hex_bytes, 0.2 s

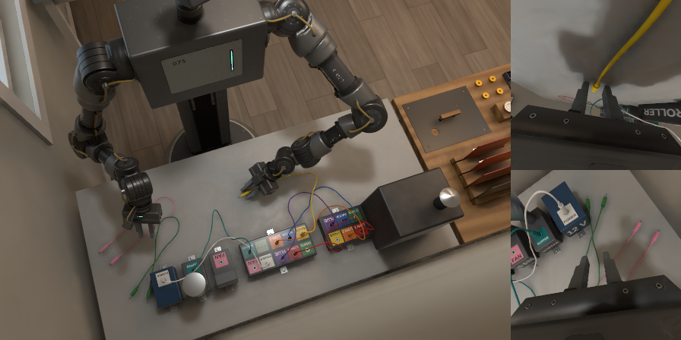R -321 1364 257, -2 87 -50, -100 0 3, 26. L 2 1472 427, -62 71 -34, 48 0 -88, 26. Base. Camera 1489, 2 94 33, 100 -2 0

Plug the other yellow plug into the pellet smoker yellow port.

800800800800800800C387F8800800800800800FFF800800800
